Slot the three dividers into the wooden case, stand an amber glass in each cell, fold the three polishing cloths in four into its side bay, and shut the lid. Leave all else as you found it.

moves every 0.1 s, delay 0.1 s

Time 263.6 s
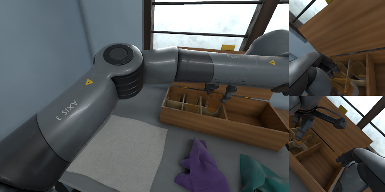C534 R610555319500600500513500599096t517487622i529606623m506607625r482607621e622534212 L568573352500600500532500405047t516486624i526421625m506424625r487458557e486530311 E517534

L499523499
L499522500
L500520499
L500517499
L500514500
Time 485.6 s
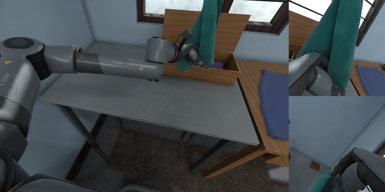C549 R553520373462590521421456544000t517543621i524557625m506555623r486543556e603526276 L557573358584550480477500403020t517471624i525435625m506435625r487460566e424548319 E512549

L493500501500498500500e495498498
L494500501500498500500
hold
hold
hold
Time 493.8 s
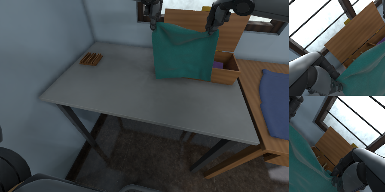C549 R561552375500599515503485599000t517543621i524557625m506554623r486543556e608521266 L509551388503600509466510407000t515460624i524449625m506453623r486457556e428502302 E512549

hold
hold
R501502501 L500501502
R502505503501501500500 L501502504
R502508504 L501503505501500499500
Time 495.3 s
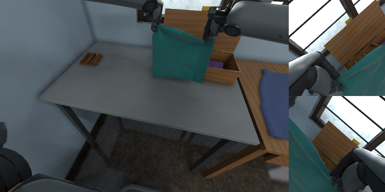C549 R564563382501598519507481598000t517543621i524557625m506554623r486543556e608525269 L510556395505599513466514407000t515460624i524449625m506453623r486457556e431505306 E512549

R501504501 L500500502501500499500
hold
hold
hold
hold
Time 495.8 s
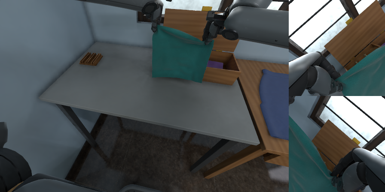C549 R565565383501598519508481598000t517543621i524557625m506554623r486543556e608526270 L510556396506599514466515407000t515460624i524449625m506453623r486457556e431505306 E512549

hold
hold
hold
hold
L500500500
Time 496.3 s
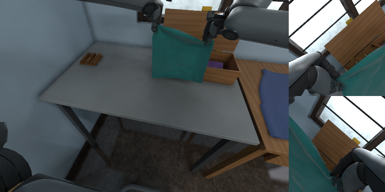C549 R565565383501598519508481598000t517543621i524557625m506554623r486543556e608526270 L510556396506599514466515407000t515460624i524449625m506453623r486457556e431505306 E512549

hold
hold
hold
R500500500
R500501502 L500500501
R501504504 L501502503
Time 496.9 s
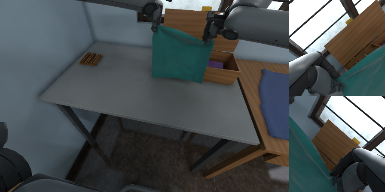C549 R565565383501598519508481598000t517543621i524557625m506554623r486543556e608526270 L511556396506599514466515407000t515460624i524449625m506453623r486457556e431505306 E512549

R501507505 L501504506
R501509506 L502505507
R502509507 L502506507
R502509507 L501506507
R501509506 L501506506
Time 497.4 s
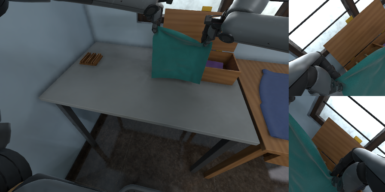C549 R566570386501598519508481598000t517543621i524557625m506554623r486543556e607528272 L511559400506599514466515407000t515460624i524449625m506453623r486457556e434507308 E512549

R501509504499500500500 L501507504499500501500
R501507502498500500500 L500507502
R500506500498500500500 L500506499499500501500
R499505496 L499505495499500500500
R498504491498500500500 L498504491499500500500
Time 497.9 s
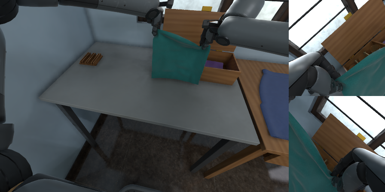C549 R566574387501599516508483598000t517543621i524557625m506554623r486543556e606529274 L512563400504599511466512407000t515460624i524449625m506453623r486457556e434509309 E512549

R498504488 L496503489499500500500
R497503486499500500500e504495493 L496503487499500500500e493494494
R496504485498500500500 L496503485499500501500
R496504484 L496503484498500501500
R497505484498500500500 L496505484
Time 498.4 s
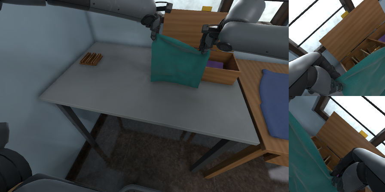C549 R564576379501599514508486599000t517543621i524557625m506554623r486543556e609528270 L510565392503600509466510407000t515460624i524449625m506453623r486457556e430506307 E512549

R497506484498500500500 L496507484499500500500
R496507483498500500500 L496508483499500500500
R495509482498500500500 L496508482498500501500
R496510482498500501500 L496509481
R496511482498500500500 L496511481e492497494
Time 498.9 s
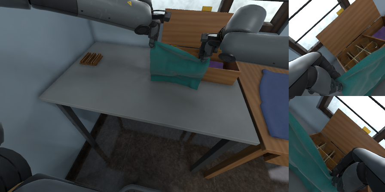C549 R562580370501599510508490599000t517543621i524557625m506554623r486543556e612529265 L507569383503600507466508406000t515460624i524449625m506453623r486457556e425505304 E512549

R496512481498500500500 L496512481498500500500e492497494
R495513481498500500500 L495512482e491500496
R496513481498500500500 L495513482e491501496
R496514481498500500500 L495515481499500501500
R496515481498500500500 L496515481498500501500
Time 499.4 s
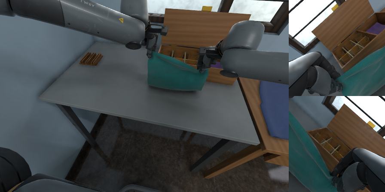C549 R560587359501600507508493599000t517543621i524557625m506554623r486543556e615530261 L505577372502600506466506406000t515460624i524449625m506453623r486457556e420505301 E512549

R495515482498500501500 L496515482
R496515483498500500500e504502494 L495516482
R496516482498500500500e503500494 L495516482498500500500
R495516482498500500500 L496515482
R496516483498500500500 L496516483498501501500
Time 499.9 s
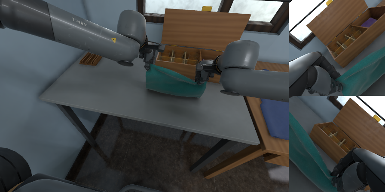C549 R557596349500600504508496600000t517543621i524557625m506554623r486543556e617531257 L503585362502600503466503406000t515460624i524449625m506453623r486457556e416507300 E512549

R497515484498500500500 L496516484
R497515485498500500500 L497515485499500501500
R496514486498500500500 L497513486e498501500
R497512488 L497512488498500500500
R498511490499500501500 L498510489
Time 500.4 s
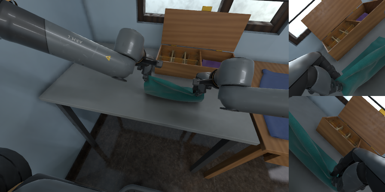C549 R555604341500600501508499600000t517543621i524557625m506554623r486543556e619534256 L501593354500600501465501406000t515460624i524449625m506453624r486457556e413509301 E512549

R498508492498500501500 L498508492
R499505495499500500500 L498506495
R499502498
hold
hold
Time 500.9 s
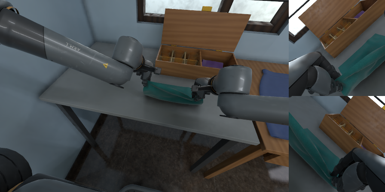C549 R554607339500600500508500600000t517543621i524557625m506554623r486543556e619535255 L500596352500600500465500406000t515460624i524449625m506453624r486457556e413510301 E512549

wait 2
R500503497498500500500 L499504495498501501500
R499506495496499500500 L498509491495501502500
R499507494494498500500 L497512489493502503500
R499508494493498500500 L497513488492503504500
R498509494492498501500 L498514487491503504500
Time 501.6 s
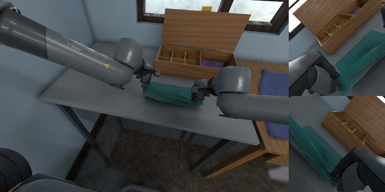C549 R554609336500600493506507600000t517543621i524557625m506554623r486543556e619535256 L499600348497600492463492407000t515460624i524449625m506453624r486457556e414510302 E512549

R498509493492498501500 L498514487491503504500
R498508493493498500500 L497514487491503504500e508498503
R498508493493498500500 L497514487491504503500m500511493e509498503
R498508493493498500500 L498514488492504503500
R498507494493498500500 L498514489493504504500
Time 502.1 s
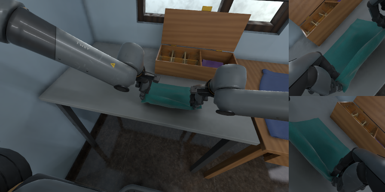C549 R553614332499598479502521598000t517543621i524557625m506554623r486543556e618535259 L497608340489596476458474413000t515459624i524449625m506453624r486457556e418509304 E512549

R498507495494498500500i499486494 L498514489493504504500
R499507495494498500500 L498513490493504504500
R499507494494498500500 L498513490493504504500
R498506495494498500500e496496506 L498512491493503504500
R499506496495499500500e497497505 L498511492494502503500
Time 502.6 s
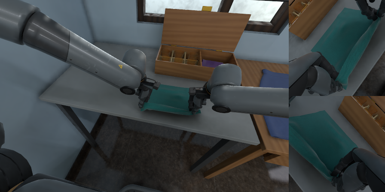C549 R552618329500594467498533594000t517543621i524557625m506554623r486543556e616535262 L496615334479591464455459421000t515459624i524449625m506452624r486457556e423512307 E512549

R499505497497500500500 L498509493
R499504497498500500500 L498507494498500501500
R499503496498500500500 L499507494498500502500
R500503497498500500500 L499505496498500501500
R500503498 L499504497
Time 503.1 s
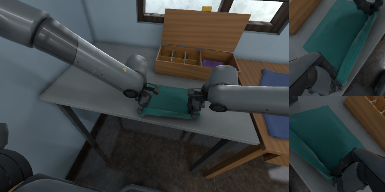C549 R552621327500592462498538592000t517543621i524557625m506554623r486543556e615535263 L495620330476588459455453424000t515459624i524449625m506452624r486457556e424513309 E512549

hold
hold
hold
Rt502517492i499487495m500491496r500500501 Lt505473488i499515494m500510494r500500501
Rt501507497i499493497m500497498r500499504 L500499500t504483494i499509497m500505497r500501504
R500500499t500492502i500503500m500506501r500497507 L500498499t502500498i500495500m500493500r500503507
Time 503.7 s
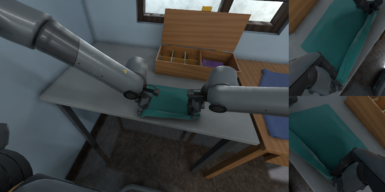C549 R552621326500592461498539592000t517543621i524557625m506554623r486543557e615535263 L495621330476588459455452424000t515459624i524449625m506452624r486457557e424513309 E512549

R499500498t500491502r500499506 L499498498t502499499i500497500m500495500r500501506
R499500497t499483502i501509500m500511501r500500506 L499499498t502505499i501492499m500490500r500500506
R499500495499500500500t500486501i501509500m500510501r500500504 L499499497t503510499i501488497m500486500r500500504
R498500491498500500500t500492501m500507501 L499499495498501501500t502517499i502481497m500485500
R497499488497499500500t500499500i500501500m500501500 L499499494497502502500t500502501i500496500m500499501
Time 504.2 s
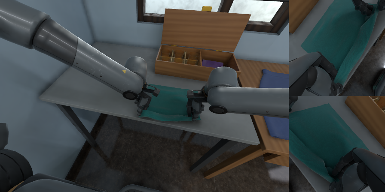C549 R551621324501592460498540592023t517527623i525566624m506566624r487541566e616535263 L495620329476588458455452425011t517467623i525441623m506438624r487459566e424513309 E512549

R496499486496498499500t500499500i500501500m500501500 L499500494497502502500t499502501i500498502m500500501r500500501
R496499486495498499500 L499500494497501502500t499501500i500500501m500498500
R496499486496498500500t500499500m500501500 L499499494497501502500t500504500
R496499486496498500500 L499499494498502502500t500501500i500499500m500498500
R497498486496499500500 L499498494498502502500t500502500i500498500m500498500
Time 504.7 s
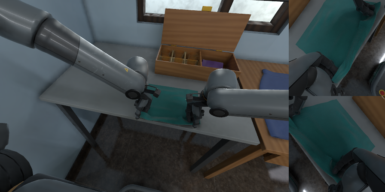C549 R549621316503589454495546589026t517526623i525568624m506568625r487540566e616535262 L494620325471584454455446429024t517473624i525433625m506433624r487460567e425513309 E512549

R497496488496499500500 L499497494497501501500t500501500i500499500m500499500
R497492490495499500500 L499493495498501501500e501495497
R498487494495500499500t500499500i500501500m500501500 L499488498499500501500t500501500i500499500m500499500
R500482500499501500500 L501483503502499499500
R502479506503501500500i500501500e500489494 L502481509505497497500t500501500i500499500m500499500
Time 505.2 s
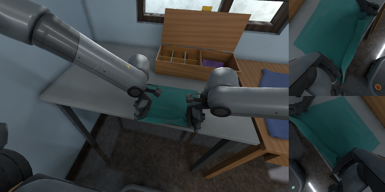C549 R548616311503585447495553585026t517525623i525568624m506568624r487540566e616532261 L493615323469582452455443431026t517474624i525432625m506432624r487460567e423510307 E512549

R503480510505502500500t500499500 L502481513506496496500t500501500i500499500
R503482512506502500500i500501500m500501500 L503482515507496495500t500501500m500499500
R503486511505501500500 L503487512507497496500
R502490507504501500500 L502491508505498498500
R501495504 L501495504502499499500
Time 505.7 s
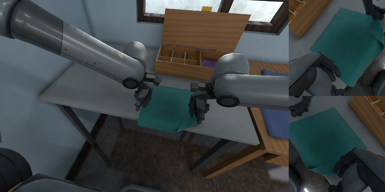C549 R549607317502589455497545589029t517525623i526570624m506570625r487540566e617529258 L495607330478590461456455422028t516475624i526431625m506430624r487460567e419508303 E512549

hold
R500500500
hold
hold
hold
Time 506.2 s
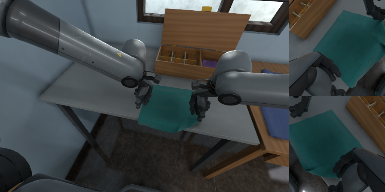C549 R549606317502590456497544590029t517524623i526570624m506570625r487540566e617529257 L495606330479590462456456422029t516475624i526431625m506430625r487460567e419508303 E512549

hold
hold
hold
hold
hold
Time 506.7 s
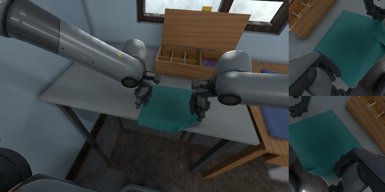C549 R549606317502590456497544590029t517524623i526570624m506570625r487540566e617529257 L495606330479590462456456422029t516475624i526431625m506430625r487460567e419508303 E512549

hold
hold
hold
R502502505503502500500t500499500 L502502505503499499500t500501500i500499500
R504505510507503500500t500498500i500502500m500502500 L505505510506497497500t500502500i500498500m500498500
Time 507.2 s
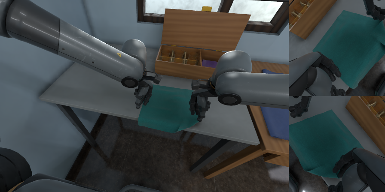C549 R550606318501590457498543590029t517524623i526570624m506570625r487540566e617529257 L495606331479590463456457421029t516476624i526431625m506430624r487460567e419508303 E512549

R506509515510505500500 L508508515509494496500
R508511519512506500500t500497500i500502500m500502500 L510509519511493495500t500503500i500498500m500498500e507502505
R509511521514506499500 L511510520512493494500
R508511520514506499500t500498500i500502500m500502500 L511510519513493494500i500498500m500498500
R506512518513506499500i500501500m500501500 L509511517512494495500
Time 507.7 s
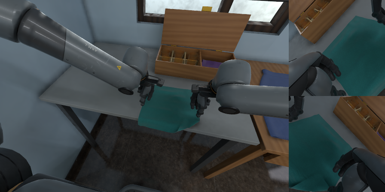C549 R553612328499597477508523597034t517521623i526572624m506572625r487540566e618534256 L501611341490597479463477410034t516479623i526428625m506428625r487460567e422511306 E512549

R505514515512505499500t500499500i500501500m500501500 L506513515511495495500t500501500
R504515513511504499500 L504515513511495496500
R503514512510504499500e499511505 L503515511510496496500
R502513509508504499500 L502513509508497497500e502514507
R501511505506502499500 L501511506505498498500e503510506
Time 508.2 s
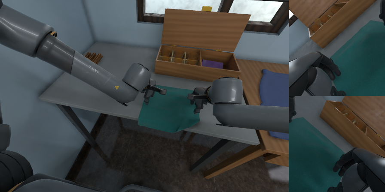C549 R556619337500600497516503599036t517521623i526573624m506573625r487540566e619540259 L504618349499600498471498404036t516479623i526427625m506427625r487460567e423519312 E512549

R501509502503501500500 L501509503e500511505
R500508500 L500509500e498512504
R500507500 L500507499e497511503
R500506500 L500505500e498511503
R500505500 L500504500
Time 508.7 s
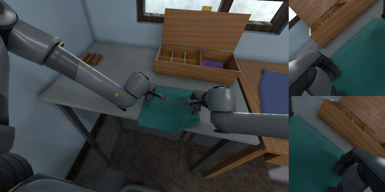C549 R556624338500600501518499598036t517521623i526573624m506573625r487540566e619543260 L504623350500600501472501404036t516479623i526427625m506427625r487460567e422525314 E512549

R500503500 L500503500
R500502499 L500503500
R500503499m500501500 L500503499
R500503500 L500503499500500500500t501501500
R500504500 L500504500i500499500
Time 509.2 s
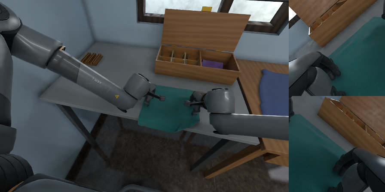C549 R556625338500600502518498598036t516521623i526573624m506573624r487540566e619544260 L505624351501600501472502404036t516479623i526427625m506427624r487460567e422527315 E512549

Rt501498500
Lm500499500
Rt501498501
hold
Rt501501501i500499500m500499501 Lt501498500i500501500m500501500
Rt501505500i500497500m500498500 Lt501495500i500502500m500502500r500500499
Rt501511498i500494499m500494499r500500497 Lt501489498i500505499m500505499r500500497
Rt501514497i499493499m500493498 Lt502484497i499508499m500507498
Rt501512497i500494499m500494498r500500497 Lt502484497i499508499m500508498r500500497
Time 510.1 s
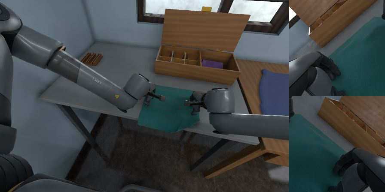C549 R556625338500600501518499598026t517526623i526569624m506570624r487540565e619544261 L505624351501600501472502404028t517474623i526430624m506430624r487460565e422527315 E512549

Rr500500497 Lt501489498i499507499m500506499r500500497
Rt500500501m500498500r500500497 Lt500496500r500500497
Rt500496502i500500501m500500501r500500497 Lt499502501i500502500m500501501r500500497
Rr500500497 L499503499t499504502i500500501r500500497
Rm500500501r500501498 Lt499504501i500499501r500500499
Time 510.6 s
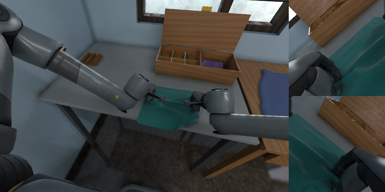C549 R556625338500600502518498598015t518534622i525565624m506565623r487540560e619544260 L505625351501600502472502404009t518463621i525438623m506437623r487459561e422527315 E512549

Rt499497501r500501500 Lt500506502i500497501m500498501r500500502
R501504500t499499500i500499500m500499500r500501502 Lt499507502m500498501r500501506
Rt500501500i500498500m500498500r500500501 Lt499507502i500497501
Lt499507502r500500505
Rr500500499 Lt499508502i500498501m500499501
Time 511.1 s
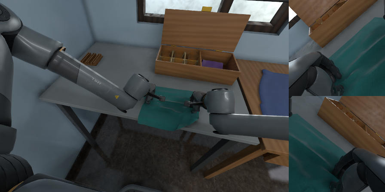C549 R556625338500600502518498598015t518533622i525564624m506564624r487541560e619544260 L505624351501600502472502404015t517467623i525436624m506435624r487460565e422527315 E512549

Rt500502500i500498500m500498500 Lt500504501i500500501m500501501
Rt500507498i500496499m500496499r500501499 Lt500499500m500501500
Rt500508498i500495499m500496499r500501498 L499505499t501493499i500503499m500503499r500500498
Rm500497499 Lt501490497i500504498m500504498r500500497
Rt500501500r500501498 Lt501493499i500503499m500503499
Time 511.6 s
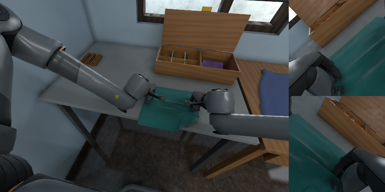C549 R556625338500600502518498598002t518541620i525559623m506559623r487542558e619544260 L505624351501600502472502404010t517464622i525437624m506438624r487460565e422527315 E512549

Rt500503499i500497499m500497499 Lt501493498i500504499m500504499r500500497
R500504499i500498500 Lt501491497i500505499m500505498r500500497
Rt501510497i500495499m500495499 L499504499t501484494i499509498m500508497r500500497
Rt502513495i499493498m500494498 Lr500500497
Rt502515494i499492497m500493497 Lt502486494i499509498m500506498r500500497
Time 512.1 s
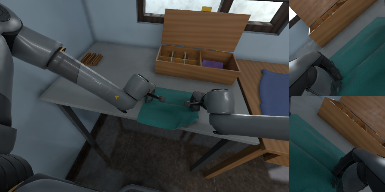C549 R556626338500600502518498598000t518543620i524557623m506555622r486543557e619544260 L505625351501600502472502404000t517455620i525441623m506443622r487460561e422527315 E512549

Rt502515493i499490497m500493497 Lt502485493i499510497m500507497
Rt502516493 Lm500508497r500499498
Lt502484492i499511496r500499498
Rt502517493i499489497m500493497 Lt503483492
Lm500507497r500499499
Ri499489496m500492497
Rt503518492i499488496 Lm500508497r500499499
Rm500492496 Lr500499499
Rt503519491m500492496
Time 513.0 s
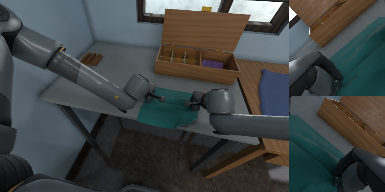C549 R556625338500600502518498598000t517543621i524556624m506553622r486543557e619544260 L505625351501600502472502404000t517455620i524442624m506446622r486457556e422527315 E512549

Ri499488495 Li499512496
Rm500491496
Lt502482492
R500504499
R500502499 L499503499
R500500500t503520491 L499500500m500508496
R500497500 L499498500
R500494500 L500495500
R500492500i499487495 L500493500t503481491i499512495
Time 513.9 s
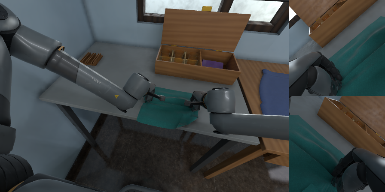C549 R556624338500600501518499598000t517543621i524556624m506553623r486543557e619543259 L504623350501600501472501404000t517455621i524442624m506446623r486457556e421526314 E512549

R500492500 L500492500
R500492500 L500493500
R500492500 L500494500
R500493500 L500494500
R500494500 L500493499
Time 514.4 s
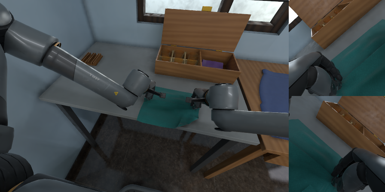C549 R556620338500600501518499598000t517543621i524556624m506553623r486543557e619541258 L504620350501600501472501404000t517455621i524442624m506446623r486457556e420524313 E512549

R500494500 L500494499
R500495500 L500495500
R500496500 L500497501
L500498500
L500499500
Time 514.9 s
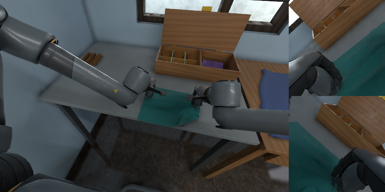C549 R556617338500600501518499598000t517543621i524556624m506553623r486543557e619540258 L504617350501600501472501404000t517455621i524442624m506446623r486457556e420523312 E512549

hold
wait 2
R500496500 L500496500
R500491500 L500491500
R500486500 L500487500e500490495
R500484500 L500484501
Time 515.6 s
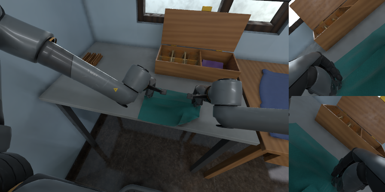C549 R556615338500600501518499598000t517543621i524556624m506553623r486543557e619538257 L504614350501600501472501404000t517455621i524442624m506446623r486457556e419520310 E512549

R501483500 L501482501
R501482501 L501482500
R500482501 L500483500
R500482501 L500483501
R500483501e498488497 L500482501
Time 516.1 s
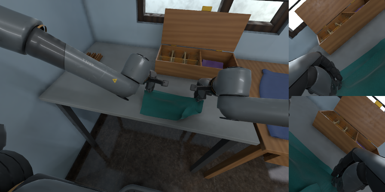C549 R556605338500600501518499598000t517543621i524556624m506553623r486543557e619534254 L505605351501600501472501404000t517455621i524442624m506446623r486457556e417515307 E512549

R500483501e498489497 L500482501
R500482500 L500483501
R500483500 L500483501e499489493
R500483501 L500482501
R500483501 L500482501
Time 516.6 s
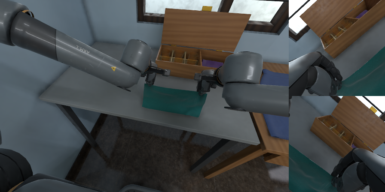C549 R556595339500600501518499598000t517543621i524556624m506553623r486543557e619529252 L505595351501600501472501404000t517455621i524442624m506446623r486457556e416510303 E512549

R500482501500500499500 L500483500
R500482501 L501483500
R501484501 L501484501
R501487500 L500486501
R500490500 L500489501
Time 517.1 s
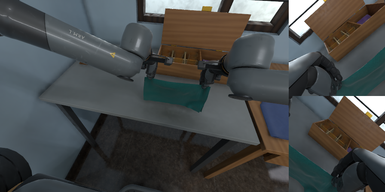C549 R557586339500600501518499598000t517543621i524556624m506553623r486543557e618526251 L505586352501600501472501404000t517455621i524442624m506446623r486457556e415507300 E512549

R500493501 L500493500
R500496501 L500497500
hold
hold
hold
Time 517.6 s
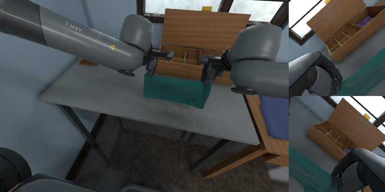C549 R556583339500600501518499598000t517543621i524556624m506553623r486543557e618526251 L505583352501600501472501404000t517455621i524442624m506446623r486457556e415507300 E512549

hold
hold
hold
hold
hold
